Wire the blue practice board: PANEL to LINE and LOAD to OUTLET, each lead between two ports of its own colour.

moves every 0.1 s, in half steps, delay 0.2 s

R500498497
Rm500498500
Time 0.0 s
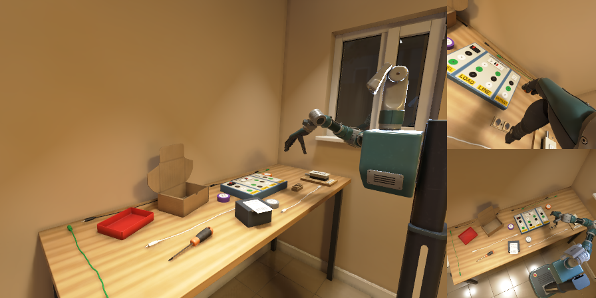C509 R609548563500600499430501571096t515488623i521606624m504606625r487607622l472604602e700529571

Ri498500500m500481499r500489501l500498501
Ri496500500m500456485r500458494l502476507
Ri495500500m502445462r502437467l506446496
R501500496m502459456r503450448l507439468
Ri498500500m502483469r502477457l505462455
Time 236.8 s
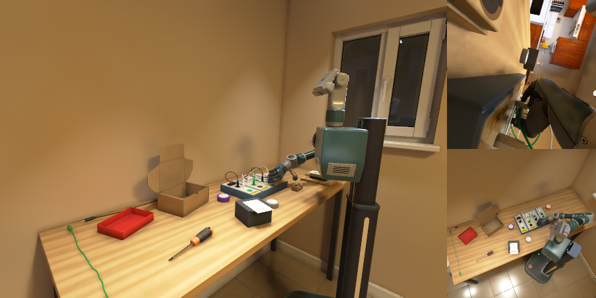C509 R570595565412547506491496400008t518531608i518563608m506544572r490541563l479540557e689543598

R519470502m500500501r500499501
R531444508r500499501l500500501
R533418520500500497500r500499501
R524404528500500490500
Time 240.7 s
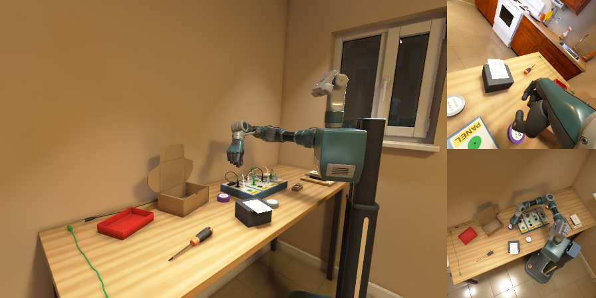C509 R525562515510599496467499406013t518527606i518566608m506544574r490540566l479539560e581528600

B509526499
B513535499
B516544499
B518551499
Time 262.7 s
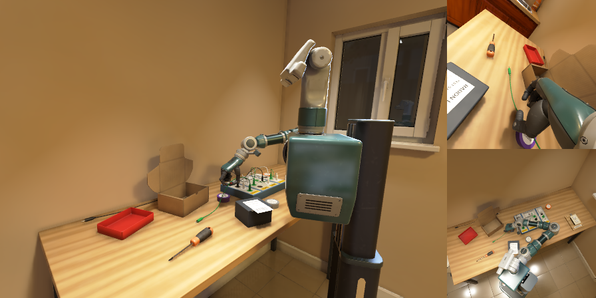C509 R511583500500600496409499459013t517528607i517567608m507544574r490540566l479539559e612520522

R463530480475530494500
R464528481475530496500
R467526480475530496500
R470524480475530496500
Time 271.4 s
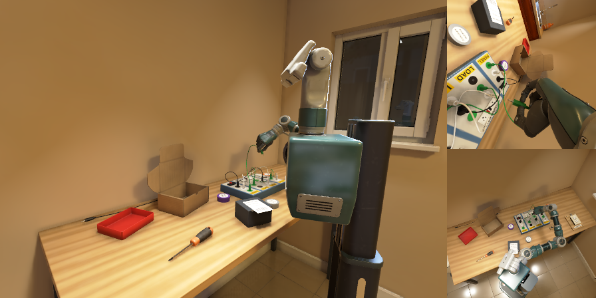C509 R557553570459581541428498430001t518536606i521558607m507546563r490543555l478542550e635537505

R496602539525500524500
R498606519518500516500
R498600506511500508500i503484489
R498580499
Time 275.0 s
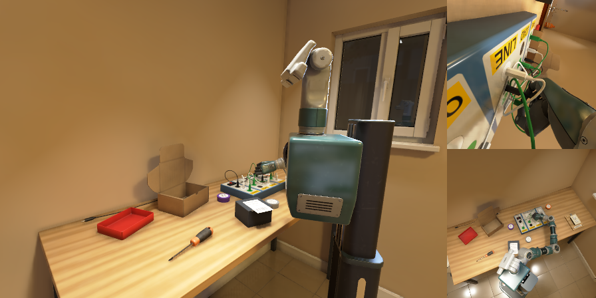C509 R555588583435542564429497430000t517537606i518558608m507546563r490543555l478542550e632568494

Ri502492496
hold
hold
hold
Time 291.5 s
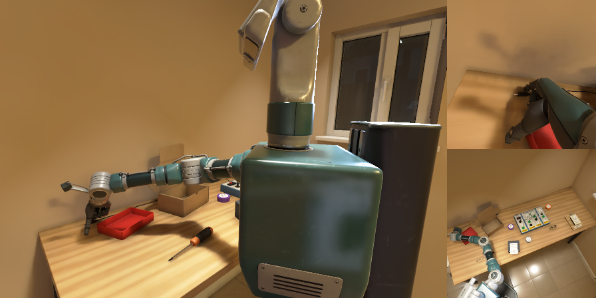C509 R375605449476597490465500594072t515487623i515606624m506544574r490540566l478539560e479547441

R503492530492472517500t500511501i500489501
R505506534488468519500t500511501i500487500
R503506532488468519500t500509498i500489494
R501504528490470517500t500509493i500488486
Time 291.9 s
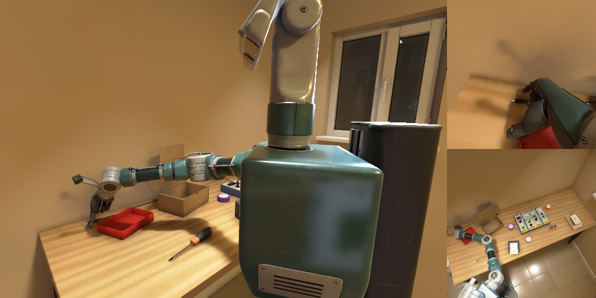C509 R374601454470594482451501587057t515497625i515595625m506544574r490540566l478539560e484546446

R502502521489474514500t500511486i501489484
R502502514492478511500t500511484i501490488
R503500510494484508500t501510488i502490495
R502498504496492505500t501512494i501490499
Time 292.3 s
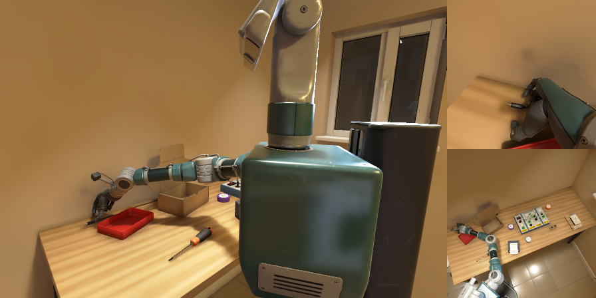C509 R374602459465588468435501576035t516511615i516578610m506544574r490540566l478539560e491548451

Rt501510498i500495500
Rt500504500i500496500
hold
Rt500499500
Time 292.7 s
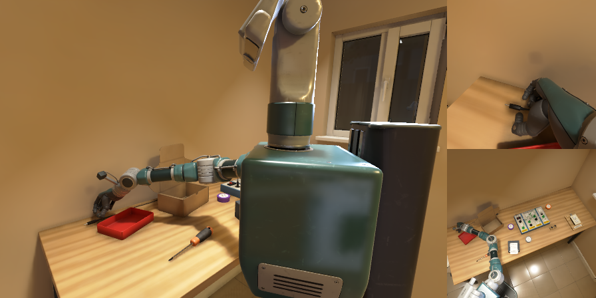C509 R374602460464586464431501572017t517524606i517569608m506544574r490540566l478539560e492549451

Rt501502500
Rt501503500
Rt500501499i500498499
R499502494499496502500t500501500i500499500
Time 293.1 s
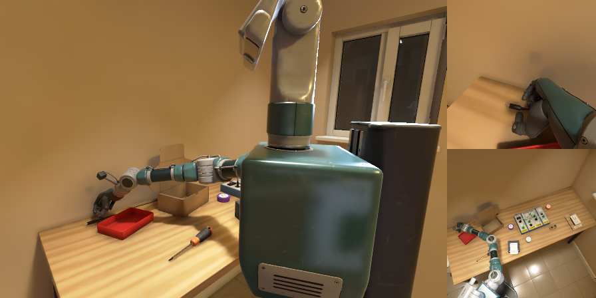C509 R374602460464586464431501572016t517525607i517567608m506544574r490540566l478539560e492549451

R492510491498492503500t500503499i500497499l501500499
R487518490496488505500t501509497i502492497m500500497r500500497l501500498
R488522493496486505500t500501500i500501500m500500501r500499500l501500500
R494524495496488505500m500500501r500500501l500500501
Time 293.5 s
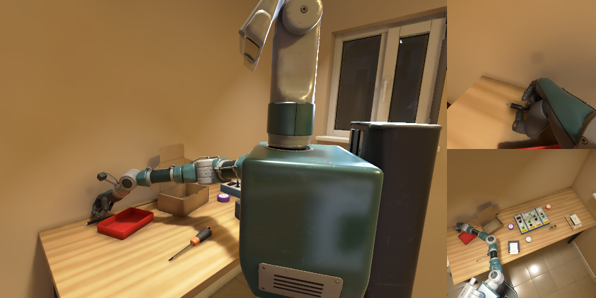C509 R373604459464585462428501570012t517527606i518565607m506544574r490540566l479539559e491550450

R498526496
R501522496i500500501
R501516496t501504499i501494499m500500499r500500499l500501499
R502510497t501502500i500498500m500500501r500500499l500501500
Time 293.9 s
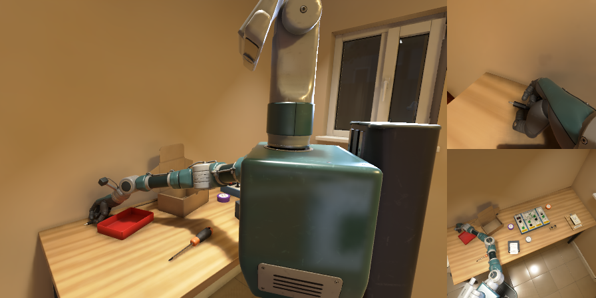C509 R371609459465584458424501565012t517528606i518567607m506544574r490540566l479539560e488554447

Rt500505499i500496499m501500500l500500499
Rt501510496i501491496m500500497r500500497l500500498
Rt501511496i502490495l501500497
R504504495t500497502i500503502m500500501r500500501l501500501
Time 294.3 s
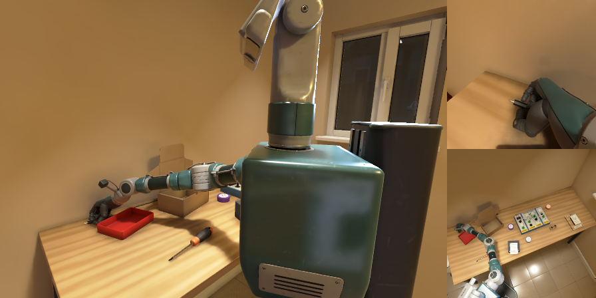C509 R371610459464584458424500565006t518532605i518562607m507544574r490540565l478539559e487555446

Rt499494503i499506503m500500502
Rt500498501i500500501m500500503
Rt500508497i501490496m500500499r500500499l500500499
Rt501516492i503484491m500500497r500500497l500500497
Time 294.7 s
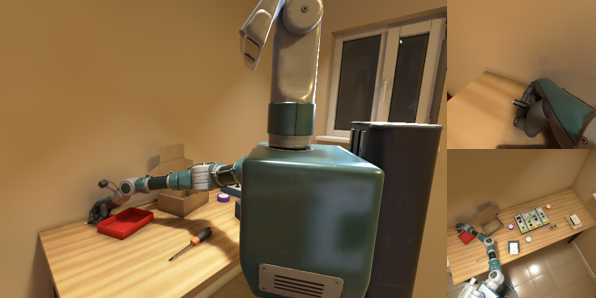C509 R371610459464584458424500565006t518532606i518562607m506544573r490540565l479539559e487555445

Rt502517491i503484491
R504502495m500500497r500500497l501500497
R505496494m500500497r500500497
R505484494t502515491i503485492m500500497l501501498
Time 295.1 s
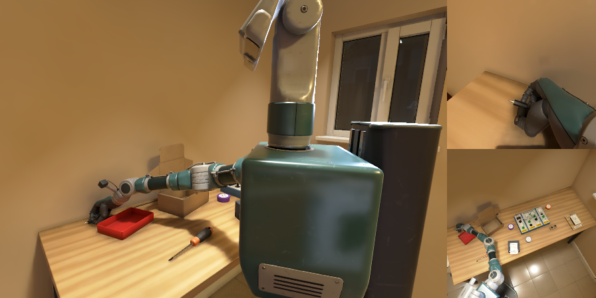C509 R371610459465584459424500565000t518536605i519558606m506544570r490540563l479539557e487555445

R504466495t502516491i503484491m500500497r500500497l500500498
R502454497t501512494i502488494m500500497l500500498e502476511
R502466497t500507497i501492497m500500497r500501497l500500498
Rt500506497i501493497m500500497r500501497l500501498
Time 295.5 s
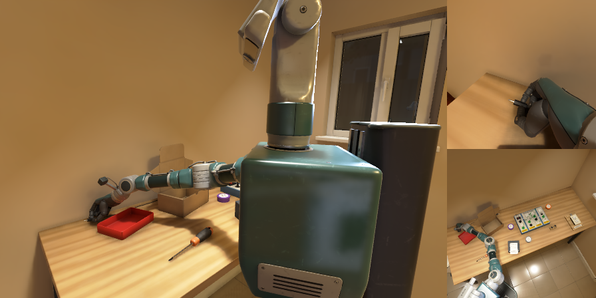C509 R371607459465584458424501565000t518536605i519558607m506544567r490540560l479540554e488554447

Rm500501498
Rt501507496r500501498l500501499
hold
R497482488
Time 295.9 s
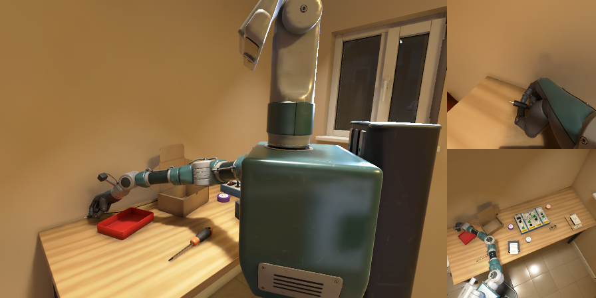C509 R371604459465584458424501565000t517536606i518558607m506544563r490541557l478540552e488551448

R488460476r500502499l500501500
R474430465
R466408459501500498500
R464394458502500497500
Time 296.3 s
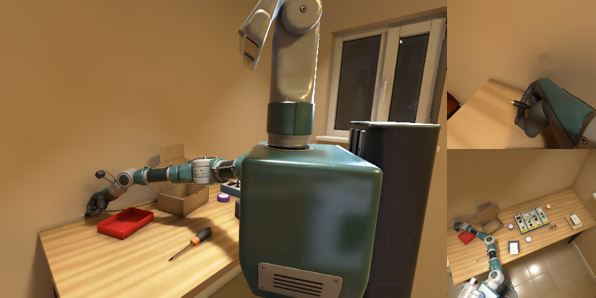C509 R369599456465584458424501565001t517536606i518558607m506545563r490543556l478541551e488550448

R466390462505500496500
R469388464506500495500e460440473
R471388466506500495500e457436468
R475386464506500495500e455434464
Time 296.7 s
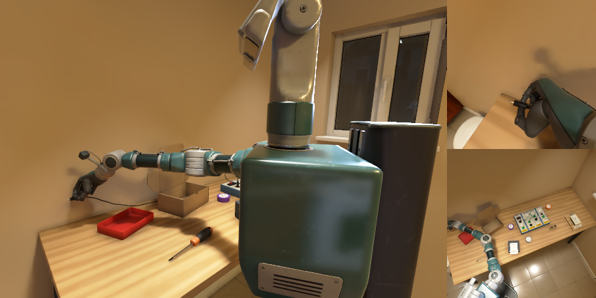C509 R362579449467585460424501565001t517536606i518558607m506545563r490543555l478542551e482541445

R479388462506500495500e456438455
R482386461508500493500e460434450
R487386460508500493500
R494386458508500493500
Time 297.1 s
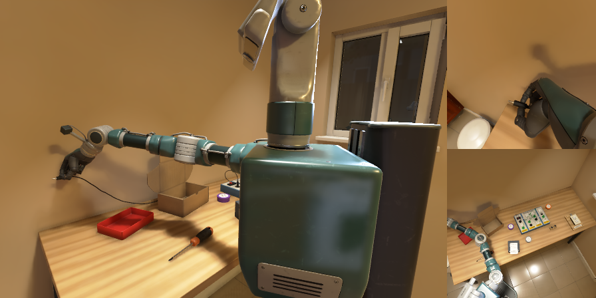C509 R356556443470588464424501565001t517536606i518558607m506545563r490543555l478542551e474528439

R501386456506500495500
R509388452508498493500
R517390450509494494500
R525394446509490494500
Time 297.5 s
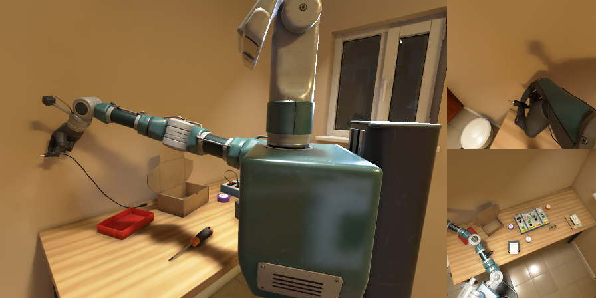C509 R355534435474591468424501565001t517536606i518558607m506545563r490543555l478542551e468515429

R534398448508488493500
R542400447508482493500
R549404444509478494500e515444484
R559408445509474494500
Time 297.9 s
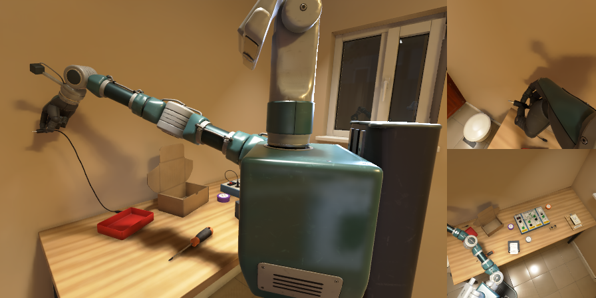C509 R360513425480594472420501560001t517536606i518558607m506545563r490543555l478542551e467502422

R568414446509470494500
R576420449511466496500t502509496i502491495
R582426451511466496500t502511495i502489494
R591434456511464496500t502512494i503488493
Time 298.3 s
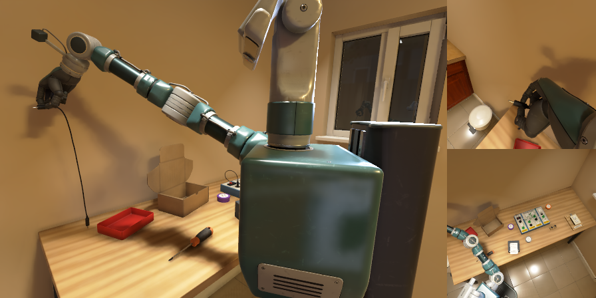C509 R372495415489596476410501543001t517536606i518558607m506545563r490543555l478542551e471492422

R597442461512462497500t502514492i503486492
R602454471512462497500t502516491i501485490e543484542
R606462479514462498500t503517490i498485490
R608474486511460498500t504517490
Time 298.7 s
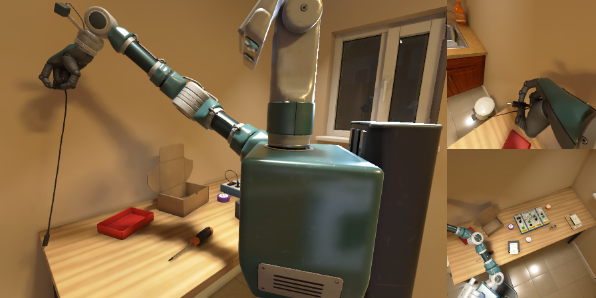C509 R391483408496598482402500519000t517536606i522557607m506545563r490543555l478542551e478488428

R610482490511460498500
R610492493508460499500
R610498493507460500500
R610504490503458500500e549526552
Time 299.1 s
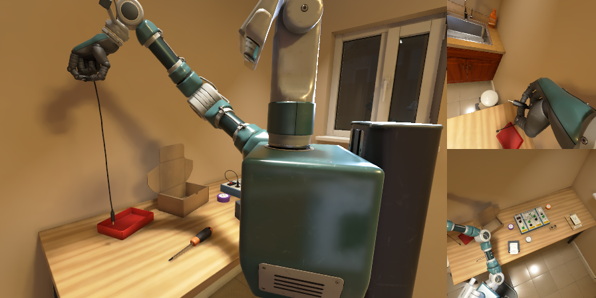C509 R413478406500600491400500493000t518536606i519557607m506545563r490543555l478542551e488487439

R608506486500458500500
R606508479500458500500
R601510476500458500500
R595520474500458497500
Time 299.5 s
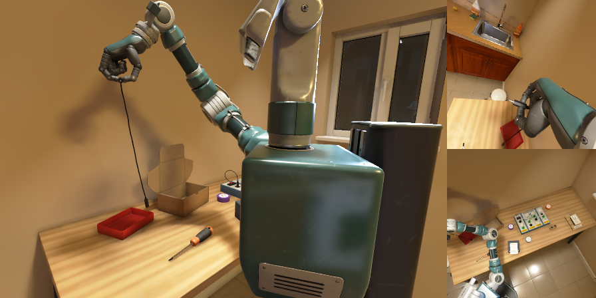C509 R435479404502600493406499465000t518536606i519557607m506545563r490543555l478542551e498492449

R593532480500460497500
R586550495498462499500
R582566514498466499500e562564547
R572580534498474499500
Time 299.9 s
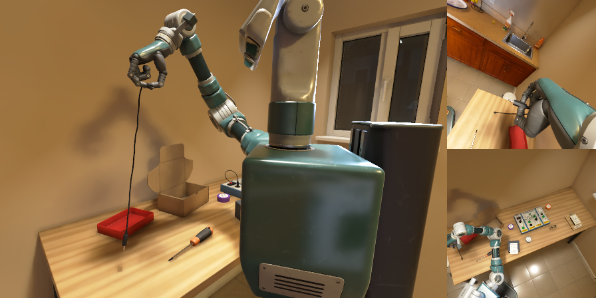C509 R454483401503600495420500440000t518536606i519557607m506545563r490543555l478542551e504498455

R562586547500480497500
R549590554498486499500
R543590560501490498500
R539588564501494498500
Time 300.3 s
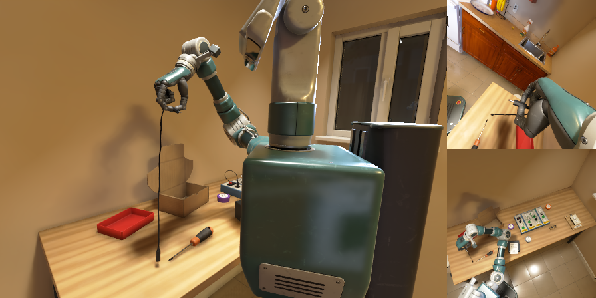C509 R468500409505600495432499427000t518536606i519557607m506545563r490543555l478542551e518512464

R538586566501494498500t502515491i502487492
R534586568t502514492i502488493m500501499
R531586568500496500500t502509495i501492495l500500499
R527582568t502507496i499493496
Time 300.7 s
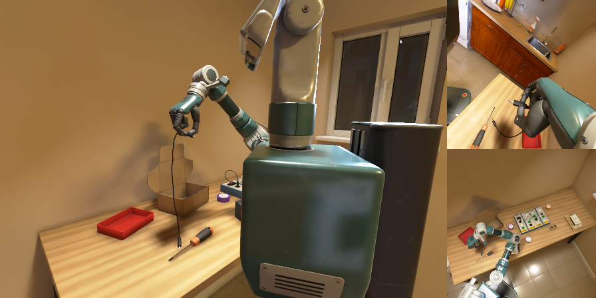C509 R475518423505600495436499423000t518536606i520557607m506545563r490543555l478542551e539523468

R525576564
R521564556t501509496
R516552545503500500500
R511534528l501500501
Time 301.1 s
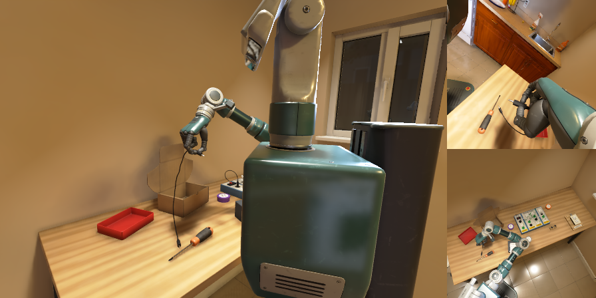C509 R480534436505600494436499423001t519535606i519557607m506545562r490543555l478542550e560525466

Rt501508496i501494497
R503502500
hold
hold
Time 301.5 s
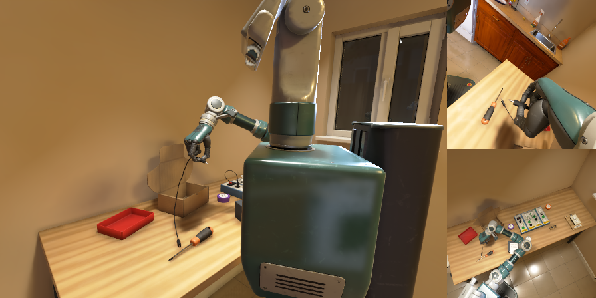C509 R482540442505600495436499423001t518535606i519557607m506545562r490543555l478542551e567524463

hold
hold
B500499500
B499496500
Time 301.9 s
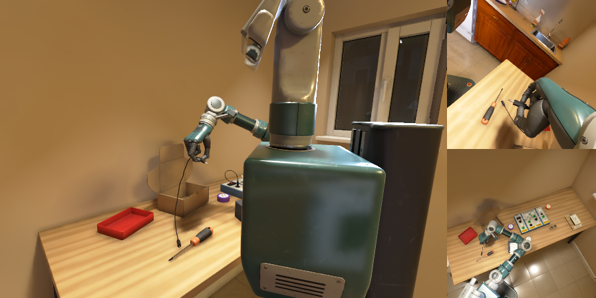C509 R482540442505600495436499423001t518535606i519557607m506545562r490543556l478542551e567524463

B497490500
B495484500
B493477500
B491472499
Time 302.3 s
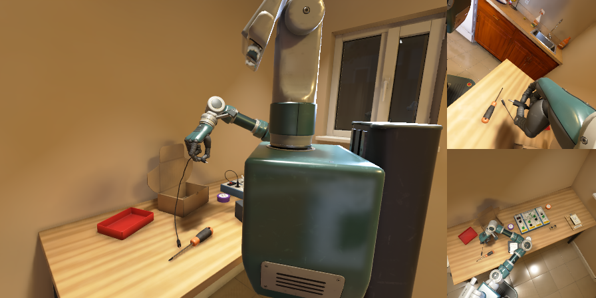C509 R483540443505600495437500423001t518535606i519557607m506545562r490543556l478542551e568524465

B489467499
B488462499
B487458500
B486454500
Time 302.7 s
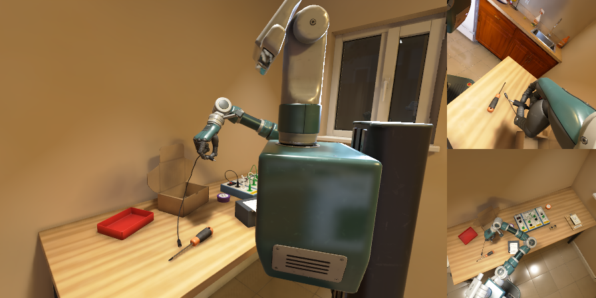C509 R490540454505600495436499423001t518535606i519557607m506545562r490543556l478542551e574524474

B484452500
B484450499
B483449499
B484448499
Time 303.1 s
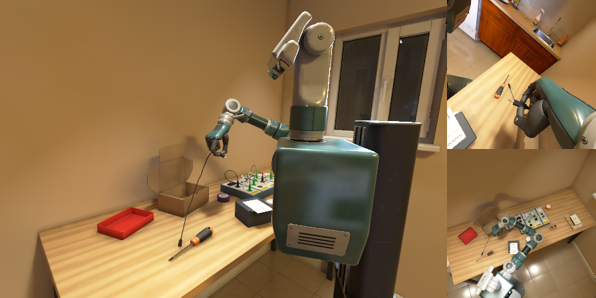C509 R501540471505600495436499423001t518535606i519557607m506545562r490543556l478542551e585524490

B483448500
B484449500
B484452500
B486454499
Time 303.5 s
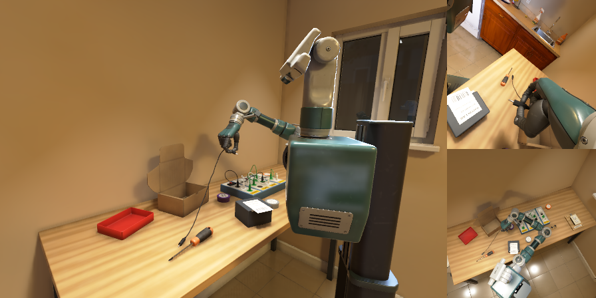C509 R513540489505600495436499423001t518535606i519557607m506545562r490543556l478542551e597524508

B487457499
B488461499
B489466500
B490471500
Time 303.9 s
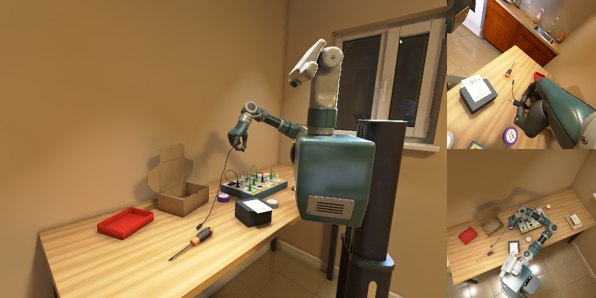C509 R524540505505600495436499423001t518535606i519557607m506545562r490543556l478542551e608524524

B492476500
B494482500
B496488500
hold
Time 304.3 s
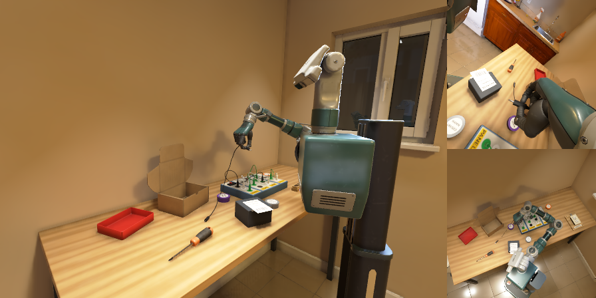C509 R531540515505600495436499423001t518535606i519557607m506545562r490543556l478542551e615524535

hold
hold
hold
hold
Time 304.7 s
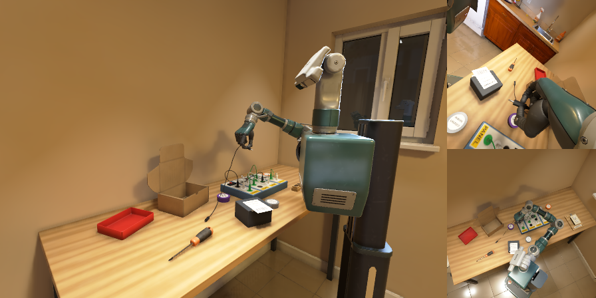C509 R532540516505600495436499423001t518535606i519557607m506545562r490543556l478542551e617524538

hold
hold
hold
R520502517
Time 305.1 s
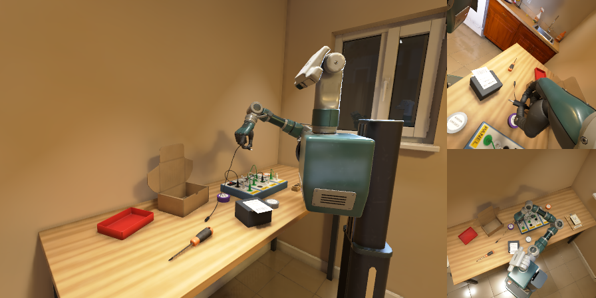C509 R532540517505600495436499423001t518535606i519557607m506545562r490543556l478542551e617524537

R538508539502500501500
R557516563504498505500
R567520573507496508500
R571528579510494513500
R568534576517492518500
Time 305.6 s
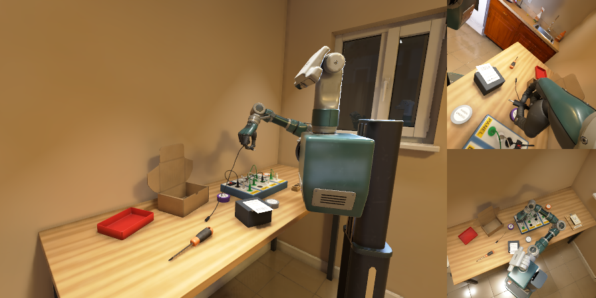C509 R538542524504600496436499423001t518535606i519557607m506546562r490543556l478542551e625522534

R559538567520490523500
R549542554522488527500t501509495i501493496
R536544542523486530500t501508496i501494497
R526546532522486531500
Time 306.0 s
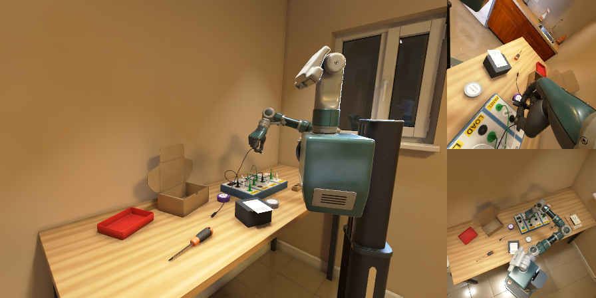C509 R551549540492600505440499420001t518535606i519557607m506545562r490543556l478542551e638520526

R517546520522486531500
R510546513519488532500
R505544506519488532500
R504542505519488532500
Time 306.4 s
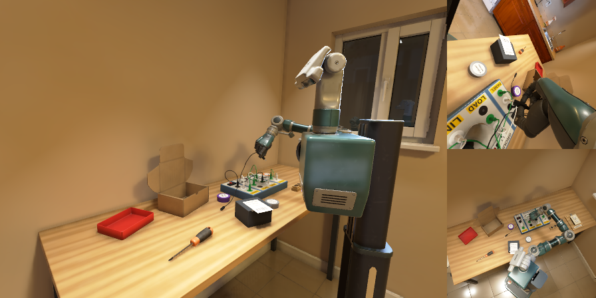C509 R556558548469594518448499415001t518535606i519557607m506545562r490543556l478542551e648523518

R500540503518486533500
R500538503518486533500
R502540501515486534500
R500544500514488531500
